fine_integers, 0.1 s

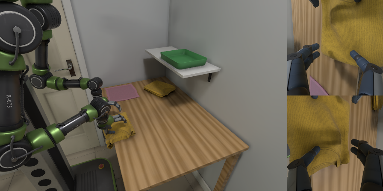R 332 -56 831, 58 33 -74, 77 8 64, 79, tips 0 -48 146, 12 48 147, -12 48 147. L 331 75 830, 60 -31 -74, -77 4 -64, 79, tips 0 48 146, 12 -48 147, -12 -48 147. Base. Camera 269 -746 1457, 27 81 -52, 94 -33 -3
33187,-5554,83073,17103,21092,9724,7903,0,-4813,14591,1152,4802,14674,-1151,4798,14662,33078,7519,82994,-17544,20527,-9668,7889,0,4816,14590,1151,-4782,14691,-1152,-4786,14685,0,0,0

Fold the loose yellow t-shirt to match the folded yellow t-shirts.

32950,-5563,84763,16764,21044,9770,12610,0,-8313,14091,1151,7002,14674,-1151,6998,14662,32906,7449,84676,-17153,20630,-9609,12610,0,8416,14089,1152,-6982,14691,-1151,-6986,14685,0,0,0
